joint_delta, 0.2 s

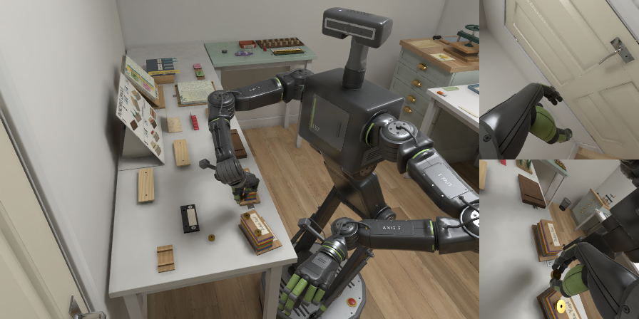R joints 87 10 -100 79 113 -108 -139, 394 -54 102, 0 -1 -100, -87 -50 1, 16, tips 16 29 125, 25 59 125, 7 60 125, -10 42 58, -22 41 52. L joints 73 78 -96 123 -13 -65 104, 528 388 178, 64 22 -74, -70 -24 -67, 60, tips 15 -9 125, 24 -84 126, 7 -84 125, -9 -41 66, -21 -39 60. Torso joints 467. Base. Camera 867 710 927, -42 -69 -60, -86 52 1

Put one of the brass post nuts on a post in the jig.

R501507501509500502502485t500509498i498496498m500495498r500500500l501500501 L501499500506501493497499t500500500i500501500m500500500l500500500 B489491458
